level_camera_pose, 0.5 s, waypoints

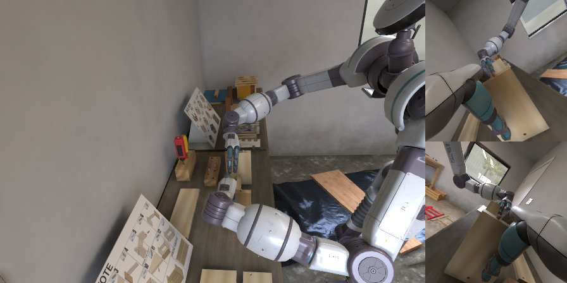R 32 749 1062, -5 88 -46, -11 -47 -88, 119, tips 22 -14 152, 30 128 154, 6 130 155. L 4 750 844, 5 89 46, -12 46 -88, 119, tips 21 14 152, 30 -130 154, 6 -131 155. Base. Camera 1704, -5 49 87, 100 9 0
R508687516495588454489453412119t500500500i500500500m500500500 L501687461505589546488546412119t500500500i500500500m500500500 B500500500

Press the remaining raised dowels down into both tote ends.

R508693516495588453489453413119i500502500 L501693461506588546489547412119i499500500m500501499
